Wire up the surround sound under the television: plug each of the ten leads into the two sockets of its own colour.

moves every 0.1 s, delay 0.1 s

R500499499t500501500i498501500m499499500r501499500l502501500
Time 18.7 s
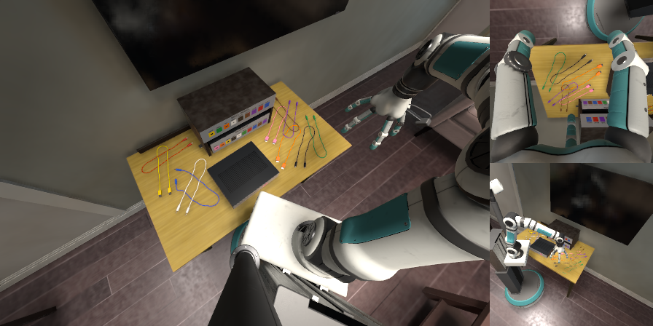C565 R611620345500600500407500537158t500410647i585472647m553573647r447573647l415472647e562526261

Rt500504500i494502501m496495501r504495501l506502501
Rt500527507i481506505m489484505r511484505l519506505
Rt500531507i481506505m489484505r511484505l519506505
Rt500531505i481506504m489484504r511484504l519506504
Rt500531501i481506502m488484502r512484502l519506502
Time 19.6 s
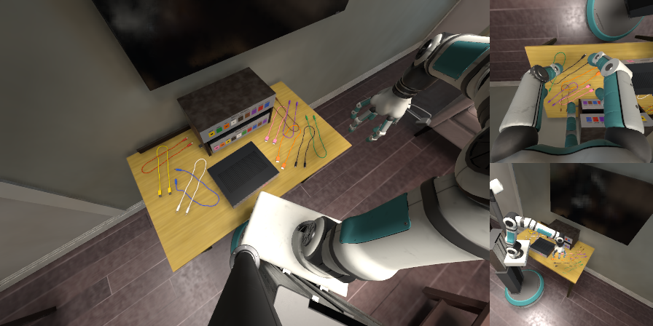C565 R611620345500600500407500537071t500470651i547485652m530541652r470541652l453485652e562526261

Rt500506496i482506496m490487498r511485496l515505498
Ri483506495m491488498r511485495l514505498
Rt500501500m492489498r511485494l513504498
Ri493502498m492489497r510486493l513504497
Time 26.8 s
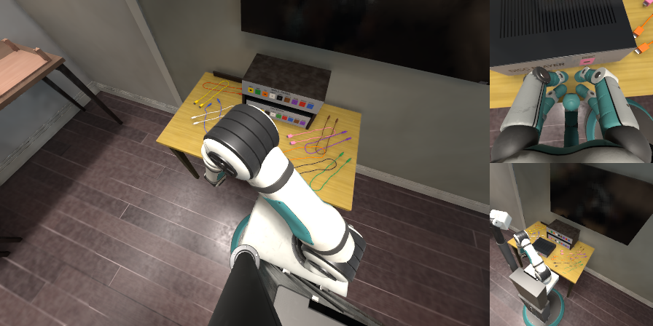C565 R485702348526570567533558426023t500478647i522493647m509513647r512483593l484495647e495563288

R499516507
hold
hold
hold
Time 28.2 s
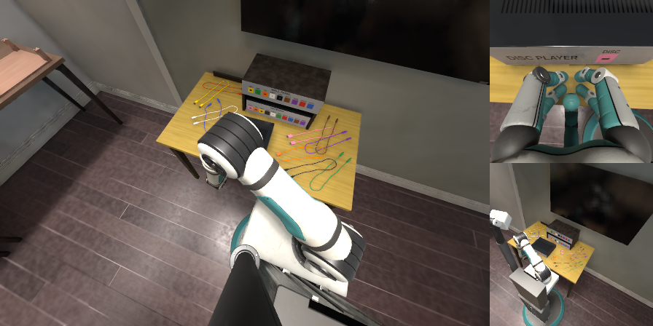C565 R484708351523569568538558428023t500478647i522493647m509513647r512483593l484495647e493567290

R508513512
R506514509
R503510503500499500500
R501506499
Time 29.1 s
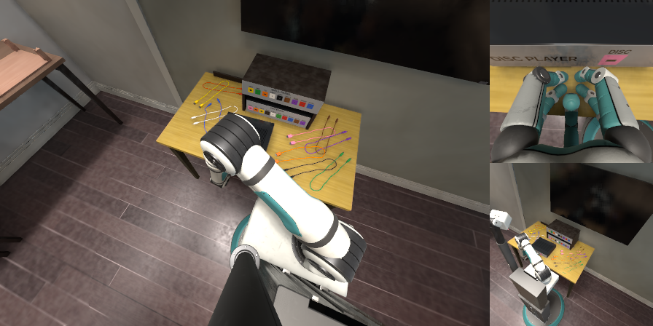C565 R486714355522569569539558429023t500478647i522493647m510512646r512483593l485495646e493572295

Rm499504500l497502500
R501500499m499505500l496502500
Rm498505501l495503501
hold
R501499500
R503494505
R504489510
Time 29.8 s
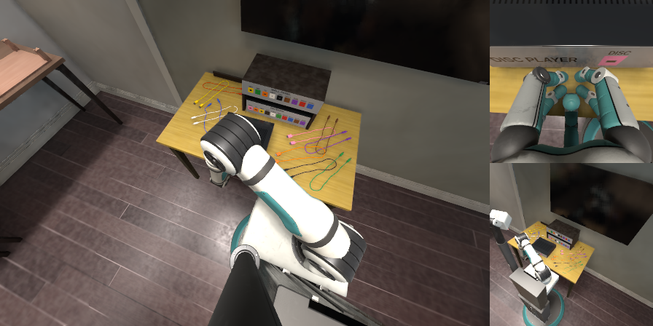C565 R486713355522569569539558429025t500478647i522493647m508516646r512483593l482497646e494571295

R505489513m502497500l502498500
R505492513
R504495511
R503497508m500499500l502499500
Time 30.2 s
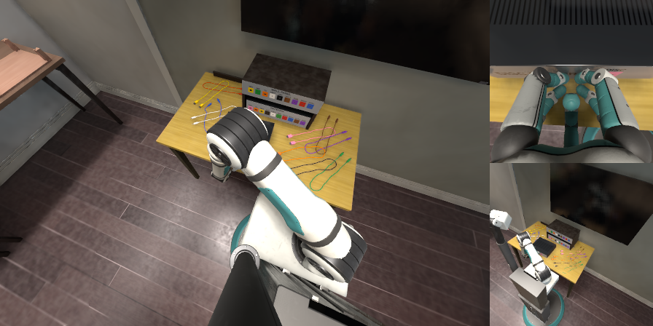C565 R488710361522570568539558428022t500480646i520495646m510513647r512483593l484495646e497569297

Rt500496501i503496502
Rt500495501i504495503
Rt500495501i506494503
Ri507493503
Rt500498501i507494503
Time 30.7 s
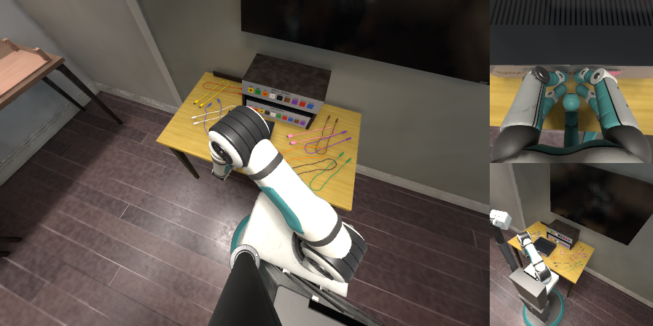C565 R488710361522570568539558428024t500477646i521493647m510513647r512483593l485495647e497569298

hold
Rt500503500i500502499
Rt500504500i499503499
R502499504t500502500i499505498
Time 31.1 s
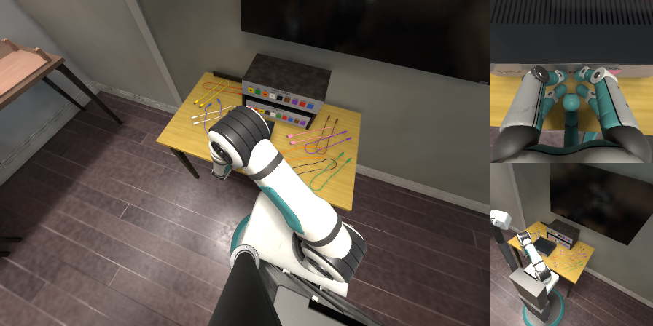C565 R488710361522569569539558429024t500478647i521493647m510513647r512483593l485495647e497569298

R504499509500501500500i499502499
R506499515500502500500t500497500i501499500
R507500519500502500500t500494502i502495502
R507500522t500491503i503490503
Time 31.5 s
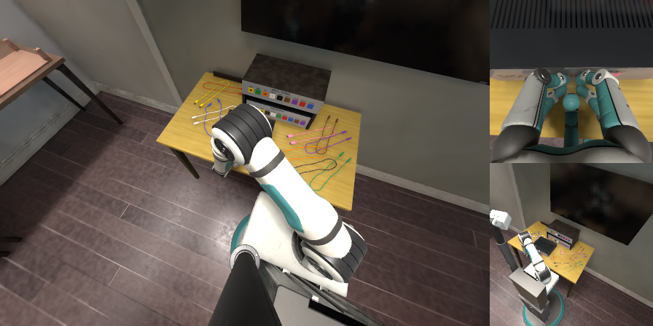C565 R489710367523569568538558428021t500481645i520496645m510513647r512483593l485495647e499570300

R507500522500502500500t500489504i505488504
R507499522t500489504i506486504
R506498521t500492503i508489504
R506498521501501501500
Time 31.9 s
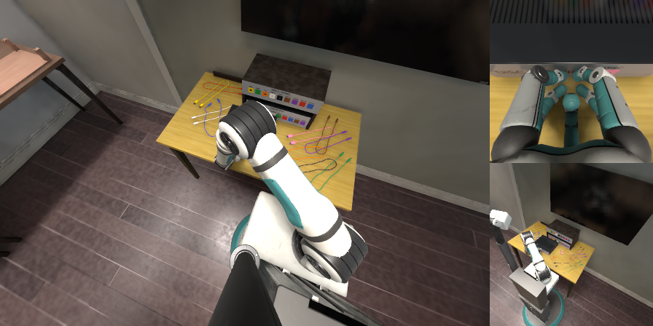C565 R492710375525570567536558427027t500473648i520487647m510513647r512483593l485495647e502572304

R506499521501502501500t500505499i501507499
R505498515t500510497i502512498
R503499507t500514495i502513497
Rt500511496i504511498
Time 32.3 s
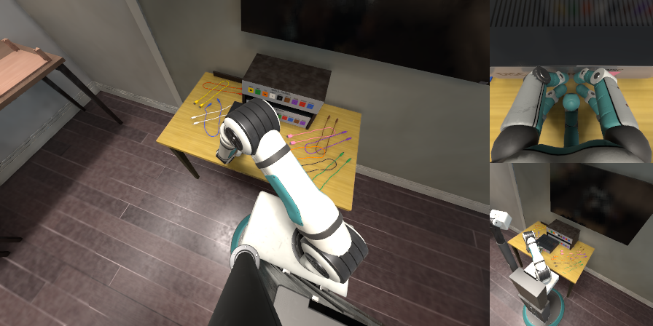C565 R493710381525569567535559427020t500483645i520498645m510513647r512483593l485495647e504573307

Rt500503499i505504500
Rt500494503i504496503
Rt500490504i500492502
Ri499487503
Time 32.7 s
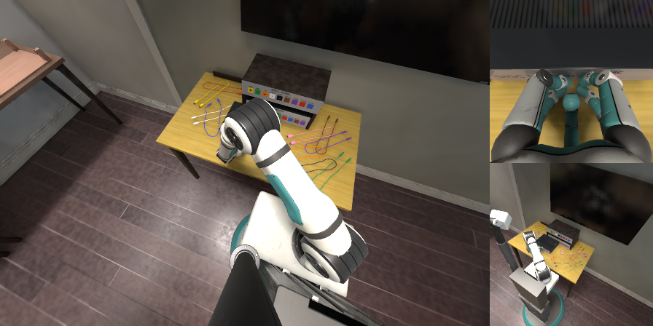C565 R493710381526569567535558427020t500483645i523501645m510513647r512483593l485495647e504573307

R500498499t500492502i498487503
Rt500490503i498487503
Rt500490502i500486503
Rt500491502i502486502
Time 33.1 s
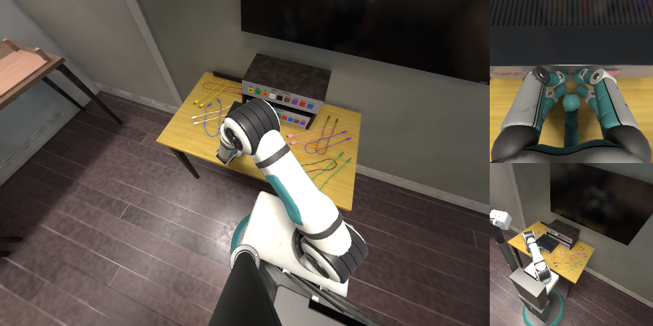C565 R493710381526570567535558426024t500478646i518492647m510513647r512483593l485495647e504573307

R500498502t500493502i506489502
R500498503t500496502i511493502
R502498506
R503498507
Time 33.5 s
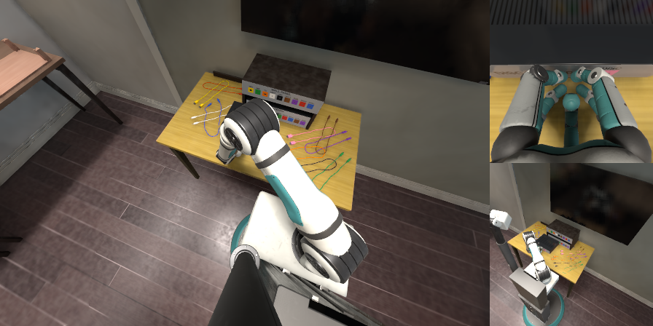C565 R493710381525570567535558427024t500477645i517490645m510513647r512483593l485495647e504573307

R504498508t500501502i504504502
R505499510t500501502i508506503
R501500499t500500503i511506504
Rt500495504i515502505
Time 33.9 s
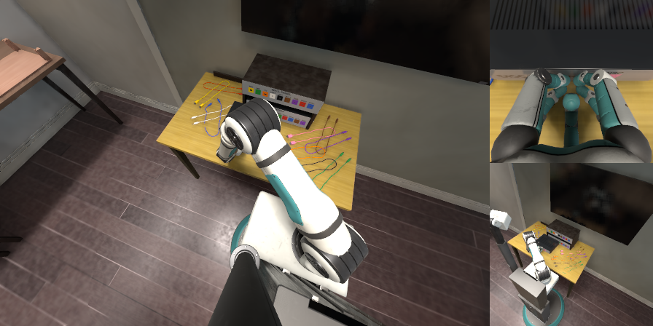C565 R493710382526569568535559427021t500482646i521497646m510513647r512483593l485495647e504573307

Rt500493503i511497504
Rt500493501i503492502
Rt500492500i500486501
Rt500492499i498487500
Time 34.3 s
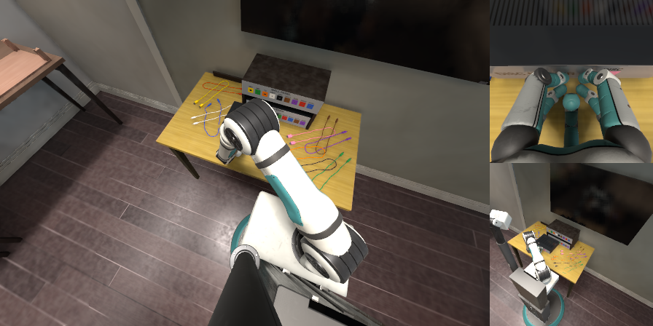C565 R493710381526569567535558427023t500478646i524497647m510513647r512483593l485495647e504573307

R500496498i497487499
R497490490t500496500i497487500
R495488486t500502501i499492500
R497492490t500504501i500503501
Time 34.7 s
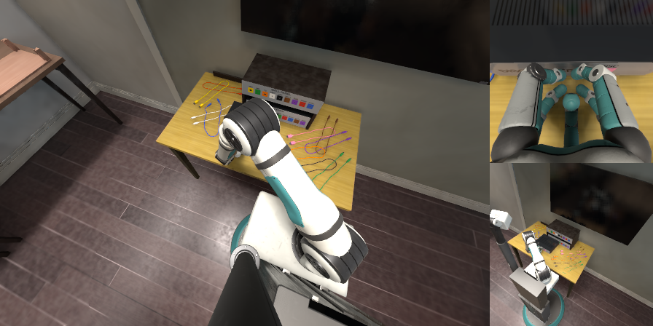C565 R492707377525569567535559427027t500473646i520482646m510513647r512483593l485495647e503570304

Rt500504501i501509500
Ri501509500
Ri501506500
Rt500501500
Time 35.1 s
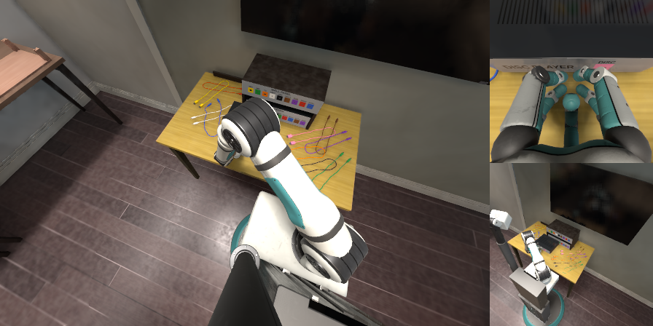C565 R491707377525569567535559427024t500477647i521492647m510513647r512483593l485495647e503570304

R500499498
R500500497
R500500497
hold
hold
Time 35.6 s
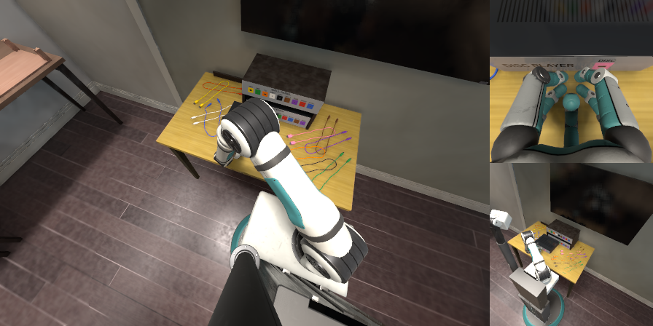C565 R491707376525569567535559427024t500478647i521493647m510513647r512483593l485495647e503570303

hold
hold
hold
R501499500
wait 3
R498487492
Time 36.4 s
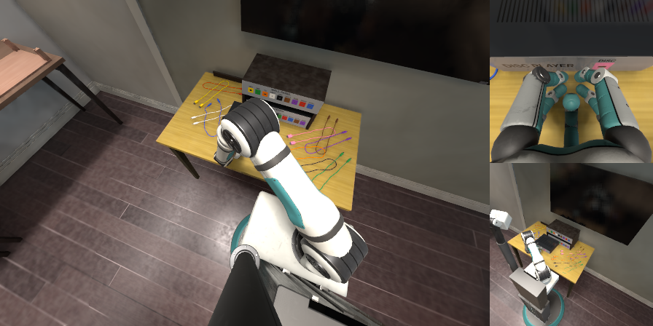C565 R491707376525569567535558427024t500478647i521493647m510513647r512483593l485495647e503570303

R495474485
R493464480
R492462477
R494466480
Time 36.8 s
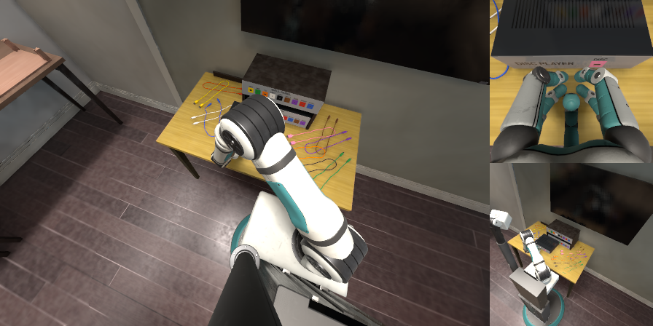C565 R489696370525569568535559427024t500478647i521493647m510513647r512483593l485495647e505558295

R496474485
R498486492
R500495497
hold
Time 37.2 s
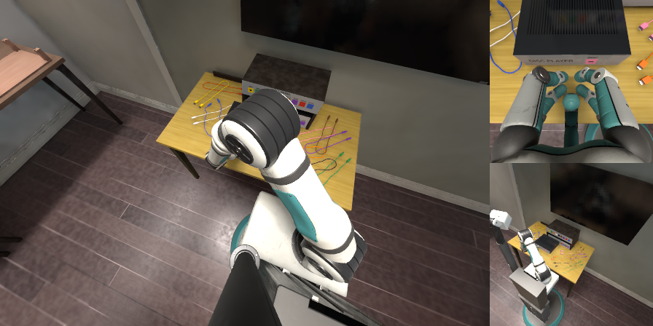C565 R487687365525569567535559427024t500478647i521493647m510513647r512483593l485495647e506553290

hold
B501498502
B502492506
R501499499 B503488508
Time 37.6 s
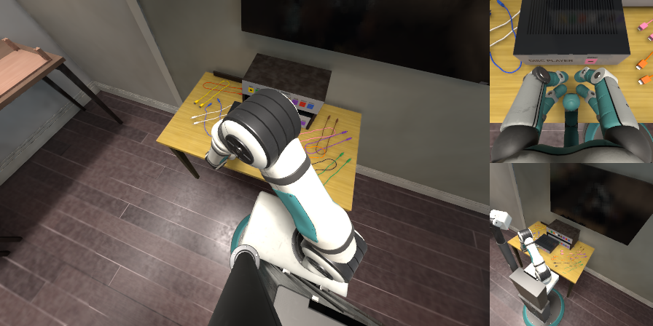C565 R487687364526569567535558427024t500478647i521493647m510513647r512483593l485495647e507553290

B502491505
hold
hold
hold
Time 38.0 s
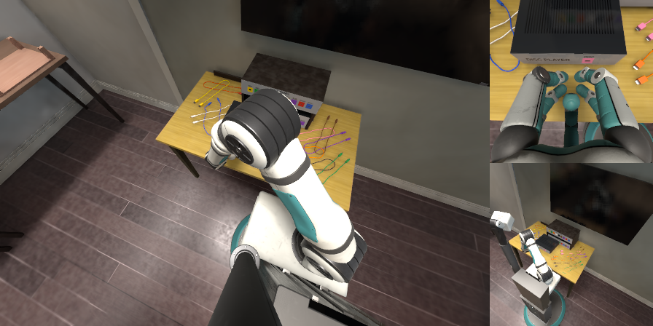C565 R487687365525569567535558427024t500478647i521493647m510513647r512483593l485495647e506553290

hold
hold
hold
hold
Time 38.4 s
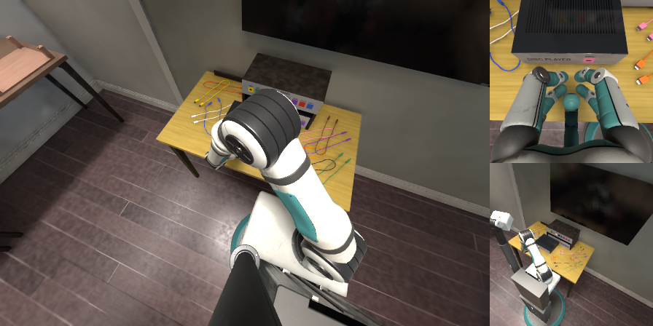C565 R487687364525569567535559427024t500478647i521493647m510513647r512483593l485495647e506553290

hold
R507488501501508503500
R515479503501516505500
R522483504501523507500
R525492505502528509500
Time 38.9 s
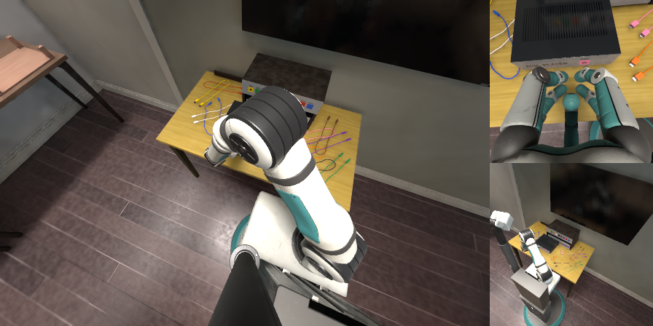C565 R491682366532570564519561423024t500478647i521493647m510513647r512483593l485495647e510550289

R526498504502531509500
R526500503501531508500
R526502502501531507500
R526502502502531507500
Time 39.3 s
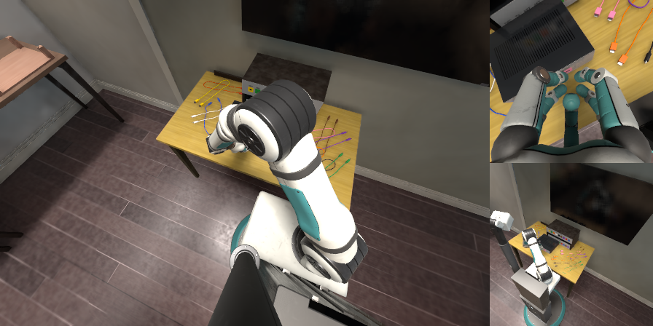C565 R503681367548574546475562426024t500478647i521493647m510513647r512483593l485495647e512552294

R526502503502531506500
R527502503501531505500
R528502504501531505500
R528502504501531505500
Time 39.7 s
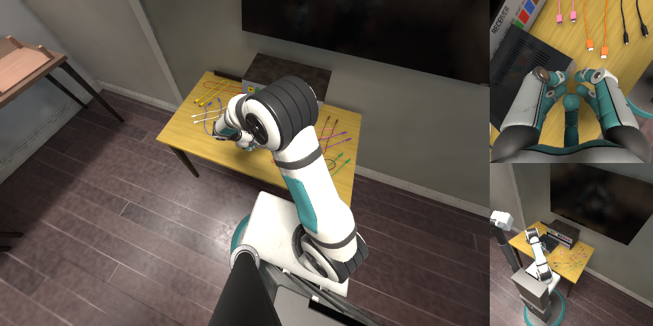C565 R514683368558578522439560448024t500478647i521493647m510513647r512483593l485495647e517555301

R528502504501531505500
R529502504501531505500
R529502504500531505500
R528502503500531505500
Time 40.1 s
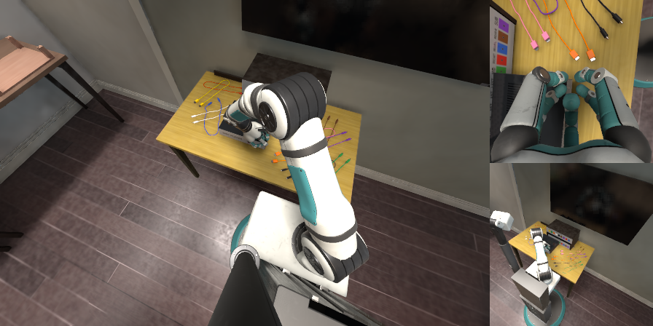C565 R527684369556583496418555483024t500478647i521493647m510513647r512483593l485495647e524559309

R528503503500531505500
R528503503500531505500
R528504503500531505500
R528504504500531505500
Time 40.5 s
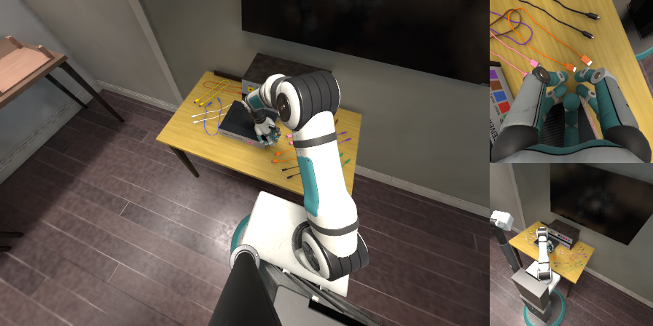C565 R538686370541587472416548524024t500478647i521493647m510513647r512483593l485495647e535563316

R528503504500531505500
R528503504499531505500
R529503504499531505500
R530504504499531505500
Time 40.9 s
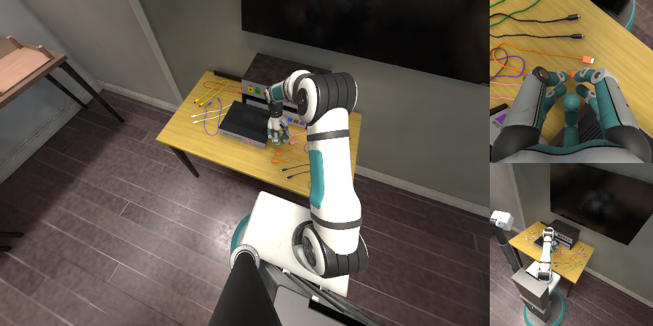C565 R549688372517588457433543560024t500478647i521493647m510513647r512483593l485495647e548568321

R530504504499531505500
R529505504498531506500
R529505504498530506500
R529505503498530506500
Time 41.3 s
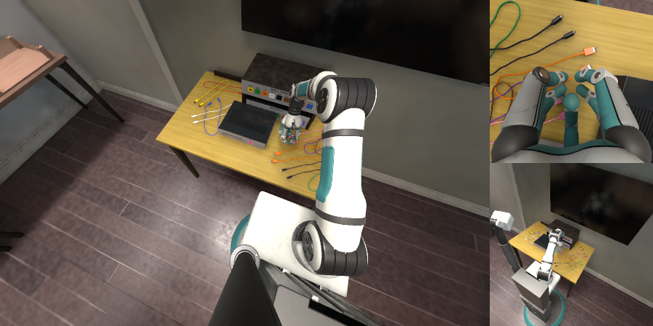C565 R561690374488587453465541584024t500478647i521493647m510513647r512483593l485495647e563573324

R528505502498531506500
R528505503497531506500
R527506503497531506500
R526506503497531507500
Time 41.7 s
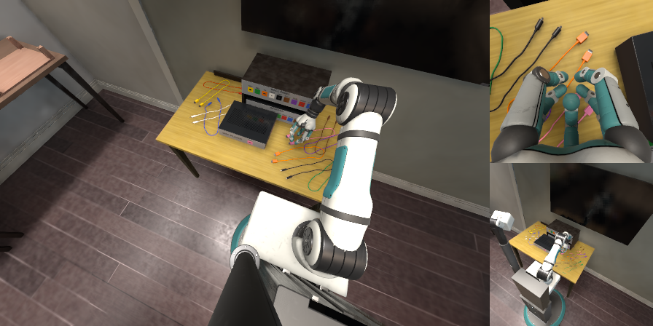C565 R572693376460583461503543590024t500478647i521493647m510513647r512483593l485495647e577578323

R525506502496530507500
R525507503496530507500
R525510503496530508500
R525514503496528508500
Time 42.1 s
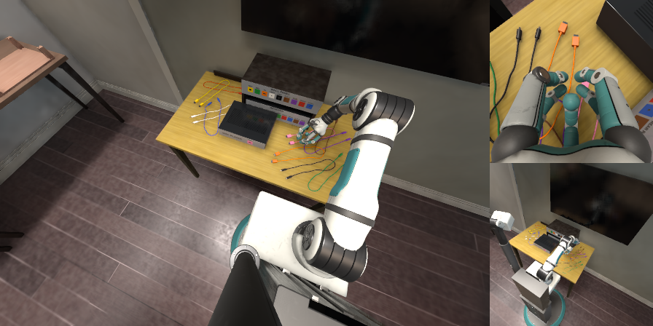C565 R582696379438576481538551578024t500478647i521493647m510513647r512483593l485495647e590583320

R520520502496522506500
R513523501497515504500
R506515500499508502500
R502505499
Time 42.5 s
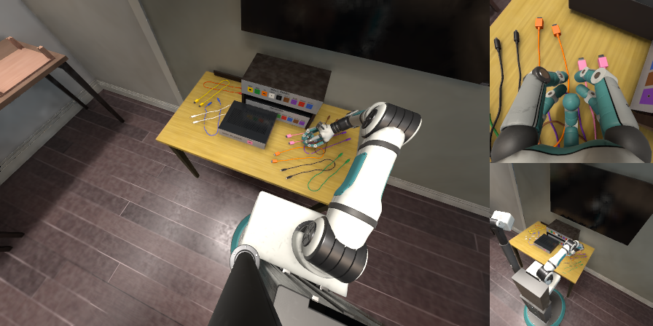C565 R589705380428569496553559561024t500478647i521493647m510513647r512483593l485495647e597591319

hold
hold
hold
hold
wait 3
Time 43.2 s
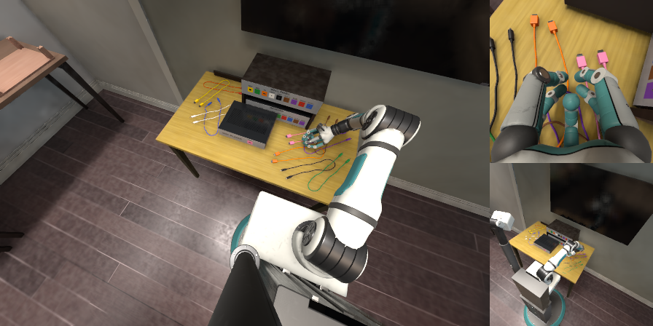C565 R589705381428569497554558561024t500478647i521493647m510513647r512483593l485495647e597591319

hold
R499499499
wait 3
Rm502503500l496499500
hold
hold
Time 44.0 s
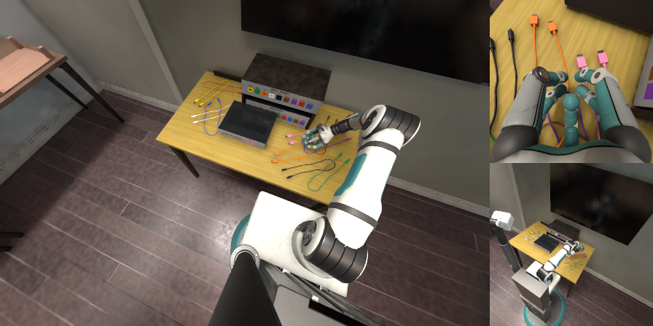C565 R589705381428569497554558561025t500478647i521493647m511515647r512483593l483494646e597591319

hold
hold
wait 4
R486504505500494500500
R471509511500489500500
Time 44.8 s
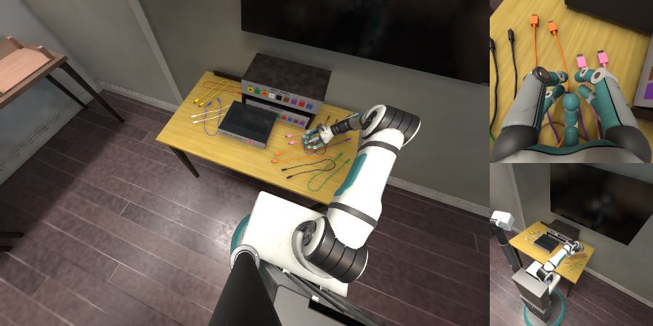C565 R587706382428569495552558562026t500478647i521493647m512516647r512483593l481494647e595592321

R464513515500487500500
R467512514501488500500
R480510507501492500500
R494507501
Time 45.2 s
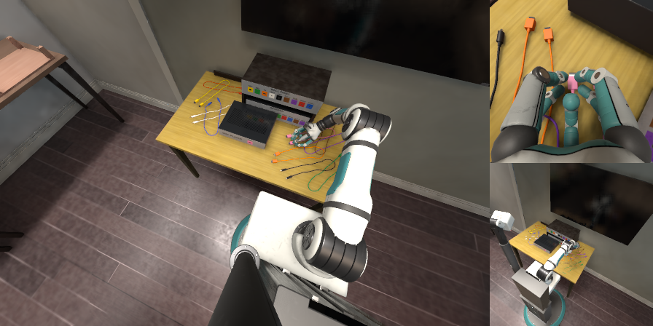C565 R574712386430570483541558570026t500478647i521493647m512516647r512483593l481494647e588601326

R501505499
R502503499
R501501499
R500500499
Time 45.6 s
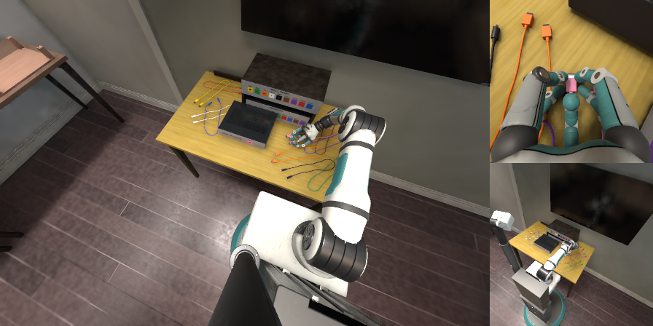C565 R574714387430569483540558571026t500478647i521493647m512516647r512483593l481494647e588603326

hold
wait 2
Rt500506500i494502500m493491497l511503497
Rm491487492l515505492
Rm491487492l515505492
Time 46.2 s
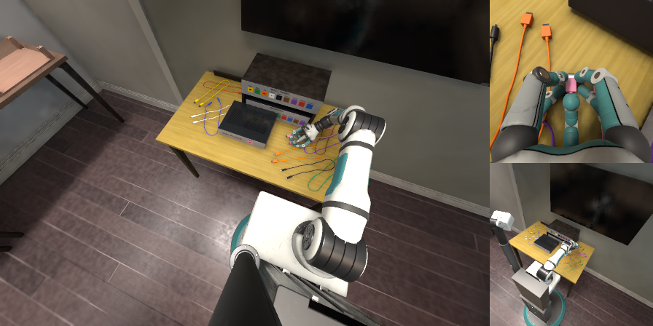C565 R574714387430569483541558571022t500480647i519493647m510514646r512483593l484494646e588603326

Rm490487490l515507490
Rm489489491l514508491
hold
Rm488491492l513508492
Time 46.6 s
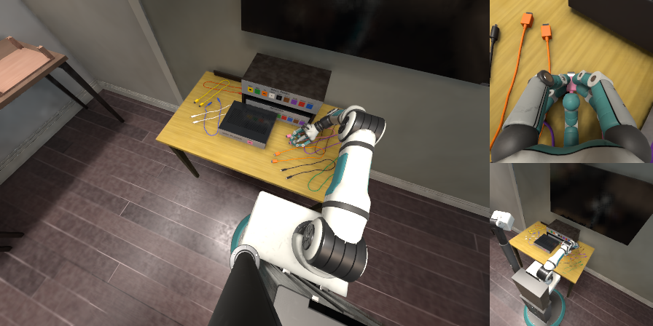C565 R574714387430569483541558571019t500483647i516495647m511510645r512483593l486493645e588603326

hold
hold
R501483499500501500500
R502466500500502499500
